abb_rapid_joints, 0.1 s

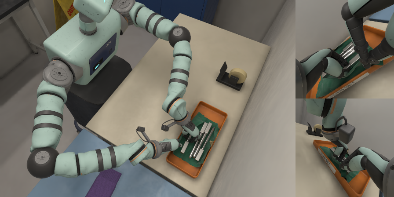R joints 81 76 -76 106 101 -16 22, 584 -145 57, 6 52 -85, 84 44 32, 0, tips 9 40 104, 15 39 104, 1 43 108. L joints 111 18 -94 69 86 -76 114, 625 -89 17, 0 -7 -100, -100 -9 0, 7, tips 11 -29 104, 17 -48 106, 5 -49 105. Torso joints 150. Base. Camera 654 -457 883, -28 44 -85, 85 52 -1
T_ROB_R: MoveAbsJ [80.6,76.3,-75.9,106.4,100.7,-16.0,22.4], vmax, fine, tool0;
T_ROB_R: g_MoveTo 0.0;
T_ROB_R: Set_thumb [8.5,40.2,103.8];
T_ROB_R: Set_index [15.3,38.9,104.2];
T_ROB_R: Set_middle [0.8,43.2,107.7];
T_ROB_L: MoveAbsJ [110.8,18.3,-94.3,69.0,85.7,-76.5,113.7], vmax, fine, tool0;
T_ROB_L: g_MoveTo 6.9;
T_ROB_L: Set_thumb [10.9,-29.2,104.2];
T_ROB_L: Set_index [17.4,-48.1,105.5];
T_ROB_L: Set_middle [4.7,-49.3,105.2];
Set_torso [150.3];
Set_base [0.0,0.0,0.0];

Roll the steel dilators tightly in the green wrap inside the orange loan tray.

T_ROB_R: Set_thumb [14.2,53.1,99.0];
T_ROB_R: Set_index [16.5,30.5,100.5];
T_ROB_R: Set_middle [4.0,33.6,102.7];
T_ROB_L: MoveAbsJ [110.8,18.5,-94.3,69.2,85.8,-76.5,113.7], vmax, fine, tool0;
T_ROB_L: g_MoveTo 0.0;
T_ROB_L: Set_thumb [17.5,-65.1,83.8];
T_ROB_L: Set_index [16.4,-23.3,92.6];
T_ROB_L: Set_middle [4.3,-36.6,99.1];
Set_base [0.0,-0.1,0.0];
